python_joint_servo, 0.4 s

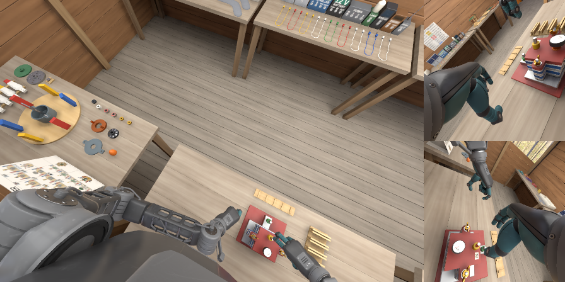R joints 5 104 -81 133 82 7 -46, 155 -323 275, 0 1 -100, 53 85 0, 61, tips 15 9 124, 24 85 125, 7 84 125, -10 40 66. L joints -2 18 -82 109 -30 -69 57, 157 -94 195, 0 0 -100, -86 52 0, 39, tips 14 -10 115, 15 -84 117, 6 -43 74, -10 -40 66. Torso joints 741. Base. Camera 208 24 997, 30 15 -94, 44 -90 0
right.servo_j([0.088, 1.808, -1.408, 2.330, 1.430, 0.130, -0.801])
right.gripper.move(0.061)
right.move_thumb(0.015, 0.009, 0.124)
right.move_index(0.024, 0.085, 0.125)
right.move_middle(0.007, 0.084, 0.125)
right.move_ring(-0.010, 0.040, 0.066)
left.servo_j([-0.041, 0.319, -1.439, 1.905, -0.532, -1.202, 0.999])
left.gripper.move(0.039)
left.move_thumb(0.014, -0.010, 0.115)
left.move_index(0.015, -0.084, 0.117)
left.move_middle(0.006, -0.043, 0.074)
left.move_ring(-0.010, -0.040, 0.066)
torso.move(0.741)
base.move(0.000, 0.000, 0.000)

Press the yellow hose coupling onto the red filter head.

right.servo_j([0.077, 1.830, -1.393, 2.348, 1.395, 0.132, -0.758])
right.move_thumb(0.015, 0.008, 0.124)
right.move_middle(0.007, 0.085, 0.125)
left.servo_j([-0.043, 0.342, -1.437, 1.930, -0.529, -1.206, 0.996])
left.gripper.move(0.040)
left.move_thumb(0.015, -0.009, 0.116)
